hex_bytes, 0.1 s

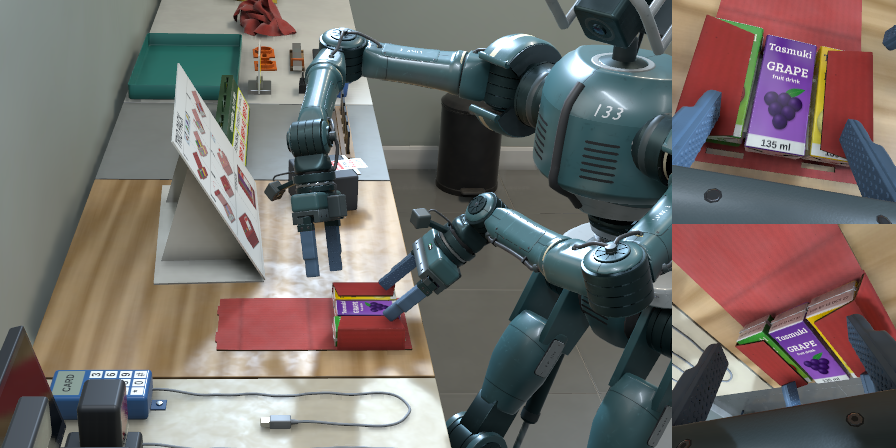R 4 844 1595, 14 90 -41, 36 34 87, 92. L 111 881 1565, -72 69 -2, -3 0 100, 92. Base. Camera 932, 1 43 90, 100 -3 0

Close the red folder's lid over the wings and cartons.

89078482A78787A9A32A18008008008008008002A6800800800
